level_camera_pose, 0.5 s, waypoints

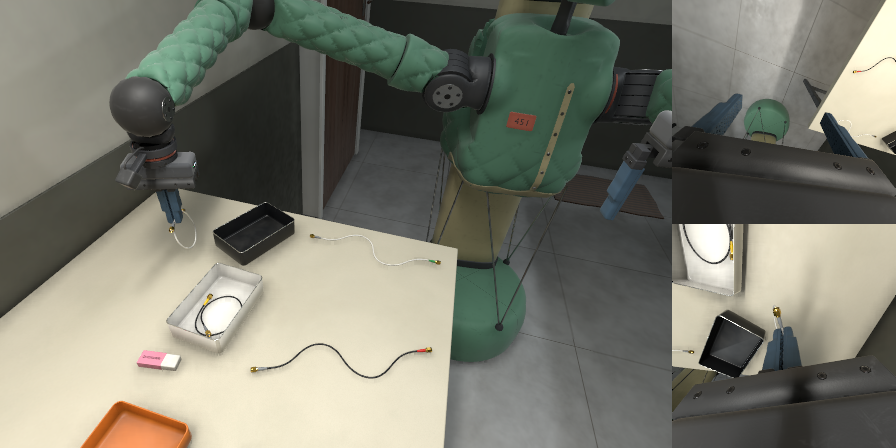R -285 441 565, 0 100 1, -99 0 -11, 2. L 416 270 377, 0 100 0, -99 0 17, 110. Camera 1354, 2 62 78, 100 -4 0
R429610391500600501401500489002 L604567344500600500401500517110

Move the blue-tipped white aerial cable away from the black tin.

R421626387500600500400500495000
